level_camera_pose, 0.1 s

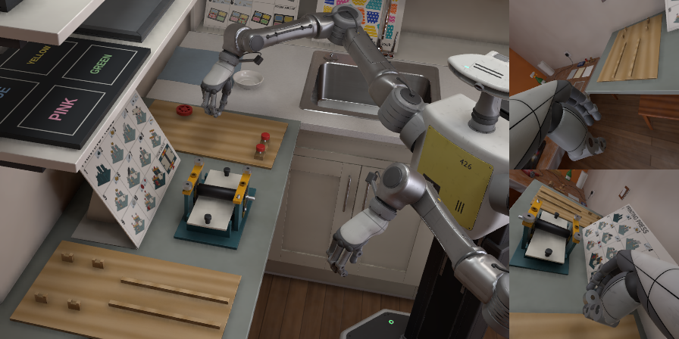R -54 1052 1701, 0 100 0, -64 0 -77, 20, tips 16 33 134, 25 69 135, 7 68 135, -11 46 60. L 272 1052 1062, 0 100 0, 84 0 54, 30, tips 15 -28 134, 25 -74 135, 7 -73 135, -11 -74 131. Base. Camera 1235, 4 60 80, 100 -6 0
R486763675500600500436500423020t500500500i500500500m500500500r500500500 L568763516500600500584500554030t500500500i500500500m500500500r500500500 B500500500

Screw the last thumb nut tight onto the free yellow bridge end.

R490762661501600500453501412005t498513497i499494498m500495498 L568763516500600501584500554029i499499500m500501500
